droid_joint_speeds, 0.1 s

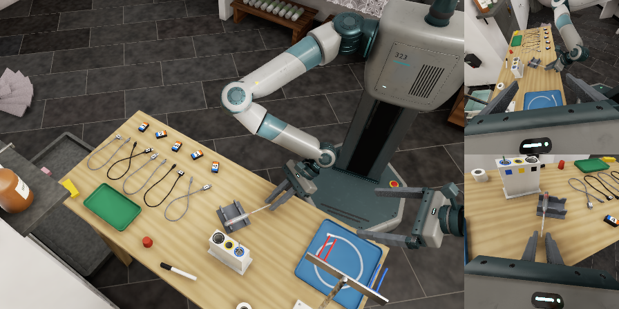R joints 75 41 -109 126 -151 106 132, 565 -295 32, 54 -46 -70, -65 -76 -1, 20. L joints 66 22 -40 91 98 -87 143, 632 -15 310, -9 -79 -61, -99 13 -1, 128. Torso joints 667. Camera 1141 -159 1133, -53 -26 -81, -41 91 -2

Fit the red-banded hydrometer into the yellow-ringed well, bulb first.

[0.04, -0.01, -0.06, 0.00, 0.02, -0.02, 0.04, 0.84, 0.00, 0.00, 0.00, 0.00, 0.00, 0.00, 0.00, 0.00, 0.000]
